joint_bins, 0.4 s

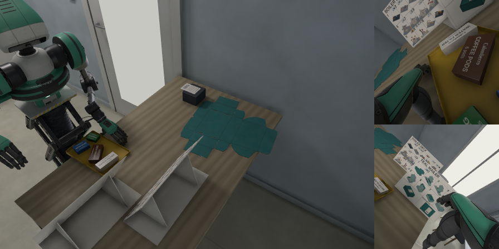R joints 50 102 -35 125 93 -54 16, 428 -339 1136, 9 2 -100, 96 26 9, 96, tips 15 -12 123, 21 104 125, 4 107 125, -13 107 122, -27 102 104. L joints -11 13 -27 124 -18 -76 38, 368 111 817, 0 0 -100, -99 -13 0, 96, tips 15 36 106, 21 -130 107, 3 -131 109, -13 -131 105, -31 -125 83. Torso joints 315. Base. Camera 1378 -418 1931, -47 56 -69, 77 63 -1

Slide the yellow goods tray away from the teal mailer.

128 128 128 128 128 128 128 254 128 128 128 128 128 128 128 128 128 128 128 128 128 128 128 158 127 90 109 119 112 159 255 128 128 128 128 128 128 129 128 128 128 128 128 128 128 128 128 128 128 128
